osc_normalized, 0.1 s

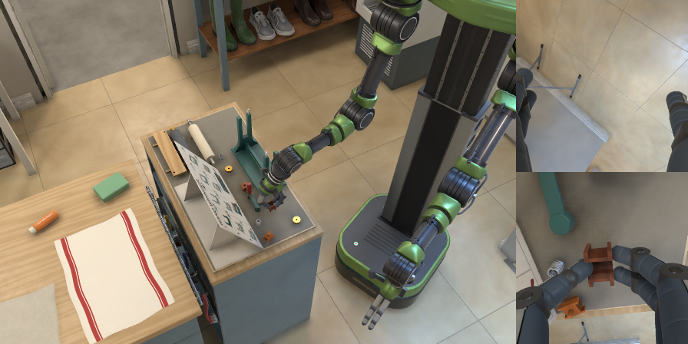R 594 -327 935, -1 0 -100, -90 43 1, 18, tips 0 -18 145, 12 17 147, -12 17 146. L 727 221 980, 48 0 -88, -88 0 -48, 126, tips 0 75 145, 12 -74 147, -12 -74 147. Base. Camera 1464 382 2571, -46 -41 -79, -64 76 -2

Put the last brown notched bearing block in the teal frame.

[0.007, -0.116, 0.095, 0.003, 0.011, -0.135, 0.97, 0.000, 0.000, 0.000, 0.000, 0.000, 0.000, 0.000, 0.000, 0.000, 0.000, 0.000, 0.000, 0.000, 0.000, 0.000, -1.00, 0.000, 0.000, 0.000, 0.000, 0.000, 0.000, 0.000, 0.000, 0.000, 0.000, 0.000, 0.000]
